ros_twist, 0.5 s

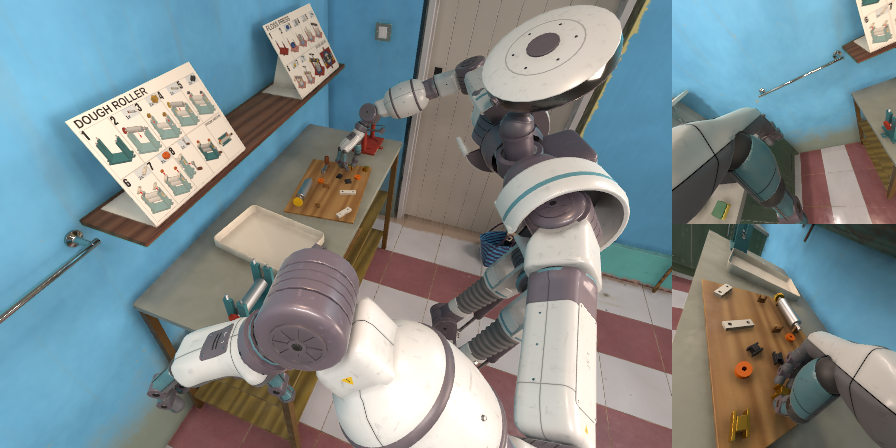R 469 -698 838, 0 1 -100, 86 51 0, 16, tips 21 38 153, 34 73 155, 9 76 154. L 656 565 1295, 0 0 -100, -100 0 0, 119, tips 21 14 152, 30 -130 154, 6 -130 154. Base. Camera 516 785 1796, 1 -75 -67, -100 -1 0

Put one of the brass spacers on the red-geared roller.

right_twist: {linear: {x: 0.015, y: 0.040, z: 0.120}, angular: {x: 0.00, y: 0.00, z: 0.02}}
right_gripper: {position: 0.002}
right_thumb: {thumb_x: 0.000, thumb_y: 0.000, thumb_z: 0.000}
right_index: {index_x: 0.000, index_y: 0.000, index_z: 0.000}
right_middle: {middle_x: 0.000, middle_y: 0.000, middle_z: 0.000}
left_twist: {linear: {x: 0.000, y: 0.000, z: 0.000}, angular: {x: 0.00, y: 0.00, z: 0.00}}
left_gripper: {position: 0.119}
left_thumb: {thumb_x: 0.000, thumb_y: 0.000, thumb_z: 0.000}
left_index: {index_x: 0.000, index_y: 0.000, index_z: 0.000}
left_middle: {middle_x: 0.000, middle_y: 0.000, middle_z: 0.000}
cmd_vel: {linear: {x: 0.000, y: 0.000}, angular: {z: 0.000}}
